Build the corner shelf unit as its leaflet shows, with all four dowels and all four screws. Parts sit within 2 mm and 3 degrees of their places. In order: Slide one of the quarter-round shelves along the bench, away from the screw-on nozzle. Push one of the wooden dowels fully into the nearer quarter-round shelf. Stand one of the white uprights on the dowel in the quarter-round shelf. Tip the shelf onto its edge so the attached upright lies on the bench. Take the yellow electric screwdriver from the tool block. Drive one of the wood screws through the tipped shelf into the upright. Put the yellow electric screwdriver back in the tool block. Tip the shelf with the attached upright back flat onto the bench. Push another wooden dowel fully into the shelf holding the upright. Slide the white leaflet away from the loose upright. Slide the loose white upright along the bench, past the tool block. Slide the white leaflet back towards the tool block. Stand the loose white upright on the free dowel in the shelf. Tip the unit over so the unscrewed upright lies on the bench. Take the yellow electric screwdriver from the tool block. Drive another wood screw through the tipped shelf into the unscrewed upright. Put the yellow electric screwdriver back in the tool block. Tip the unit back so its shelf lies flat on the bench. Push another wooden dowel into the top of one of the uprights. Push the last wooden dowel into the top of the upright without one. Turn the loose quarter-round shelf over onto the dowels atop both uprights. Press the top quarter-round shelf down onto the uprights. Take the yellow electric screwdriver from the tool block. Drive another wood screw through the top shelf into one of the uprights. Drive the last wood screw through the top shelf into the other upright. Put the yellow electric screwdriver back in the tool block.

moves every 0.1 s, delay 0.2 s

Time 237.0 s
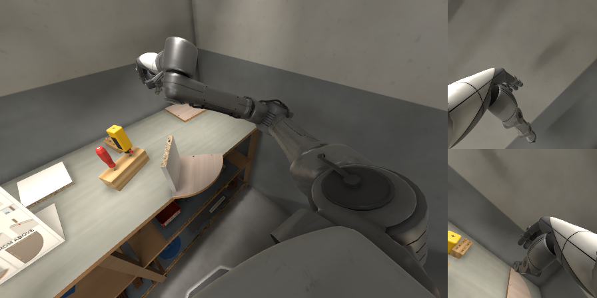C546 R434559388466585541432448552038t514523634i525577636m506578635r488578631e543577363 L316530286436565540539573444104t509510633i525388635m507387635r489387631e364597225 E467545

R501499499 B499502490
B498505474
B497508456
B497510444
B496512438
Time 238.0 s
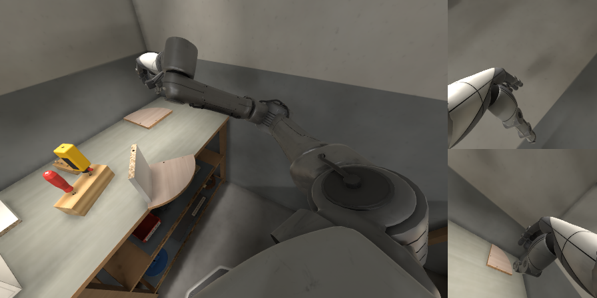C546 R434558388466585541432448552038t514523634i525577636m506578635r488578631e541577364 L316530286436565540539573444104t509510633i525388635m507387635r489387631e364597223 E467545

hold
hold
hold
hold
hold
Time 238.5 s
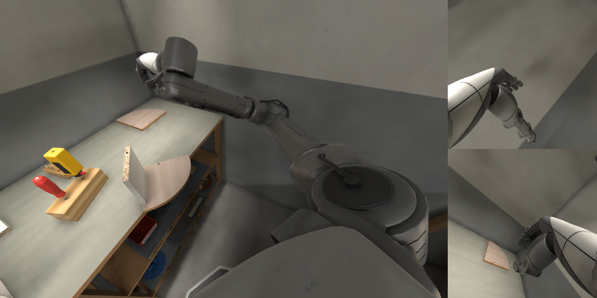C546 R434559388466585541432448552038t514523634i525577636m506578635r488578631e543577363 L316530286436565540539573444104t509510633i525388635m507387635r489387631e364597225 E467545

E503501
E521504
E550510
E578515
E591517
E580515
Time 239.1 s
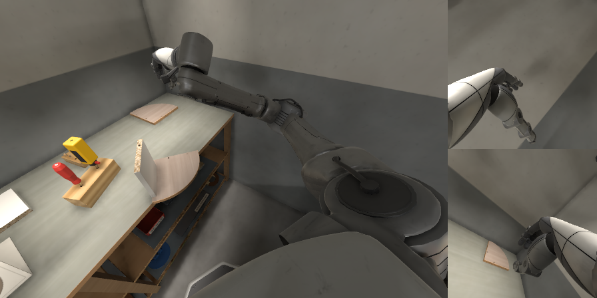C547 R453558394471585544438448559038t514523634i525577636m506578635r488578631e558576357 L323530307441565547533573440104t509510633i525388635m507387635r489387631e364597241 E474547

E552510
hold
hold
hold
hold
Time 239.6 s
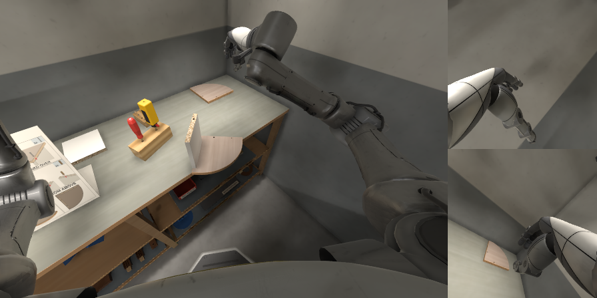C551 R507557402487585551461448576038t514523634i525577636m506578635r488578631e595575333 L357529360459565563512573433104t509510633i525388635m507387635r489387631e374595284 E493550

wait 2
R500504491503501501500t500499500i500502500m500502500r500502500
R499511482506501502500t499497500i500504500m500504500r500504500
R498520470511502504500
R498526462514503505500
R497530456516504506500
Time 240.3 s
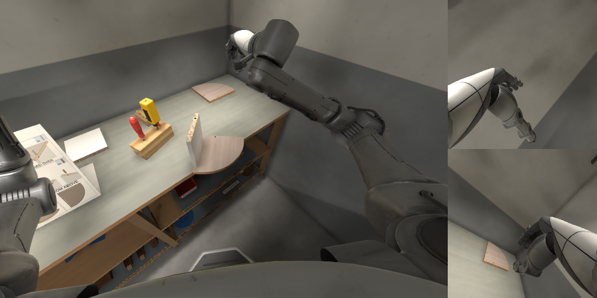C551 R508560397486581557463443573042t514522634i525580636m506580635r488581631e597583328 L358529361459565564511573432104t509510633i525388635m507387635r489387631e375595285 E493550

R497531454517504506500e498555466
R496533454517504506500e497555461
R496533454517504506500e496553455
R496533454517504506500e496551450
R496533454517504506500e498544448
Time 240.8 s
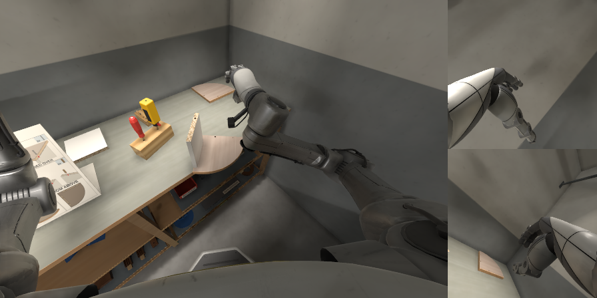C551 R506573377483561577474422557045t514521634i525581636m506582635r488582631e597606314 L358529361459565564511573432104t509510633i525388635m507387635r489387631e375595285 E493550

R495534454517504506500e500537448
R495534455517503506500e501529452
R495535456517503506500e502522458
R495536457516503506500e500516466
R495539461515503505500e499511474
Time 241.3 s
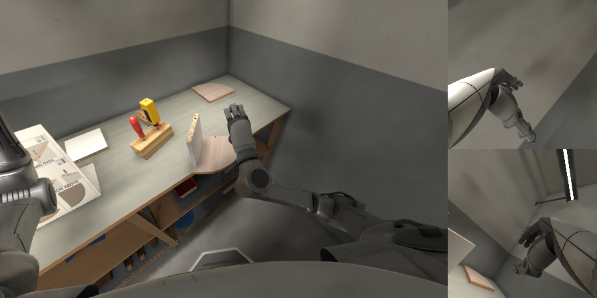C551 R504591352485529594489404528045t514521634i525581636m506582635r488582631e597631283 L358529362459565564511573433104t509510633i525388635m507387635r489387631e375595286 E493550

R496544466514503505500e496510480
R496549475511502504500e493508485
R497552486508501503500e490507490
R498554496505501501500e489506494
R499553504e487506498
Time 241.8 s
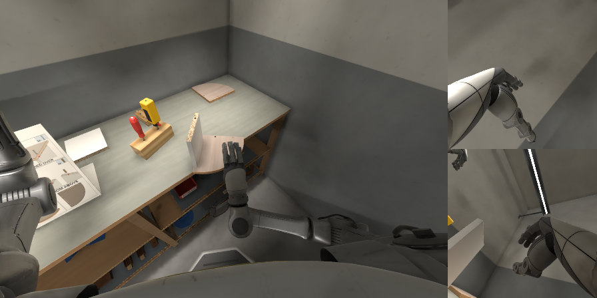C551 R502610335488505599499400505045t514521634i525581636m506582635r488582631e595635274 L357529362459565564511573432104t509510633i525388635m507387635r489387631e375595286 E493550

R499550508500500500500
R500546508
R500535506
R500523504
R501511502
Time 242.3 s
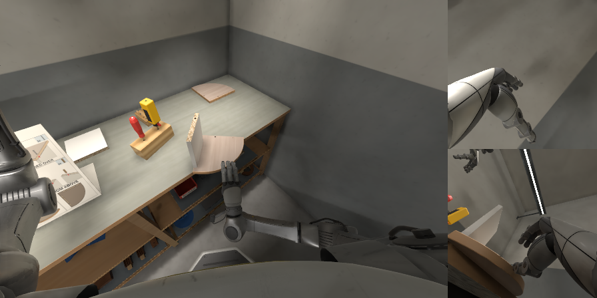C551 R501638337488499599500400499045t514521634i525581636m506582635r488582631e589639272 L358529362459565564511573432104t509510633i525388635m507387635r489387631e375595285 E493550

hold
R501500499
hold
R501499500
R499499506
R498500514500501500500
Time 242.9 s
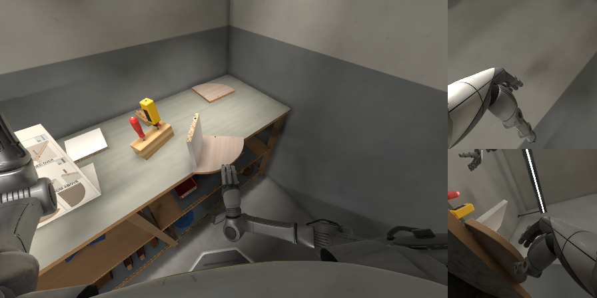C551 R501644338489500599500400500045t514521634i525581636m506582635r488582631e586639272 L358529362459565564511573433104t509510633i525388635m507387635r489387631e375595286 E493550

R497500522
R497500526
R497500527
R498500524
R499499521
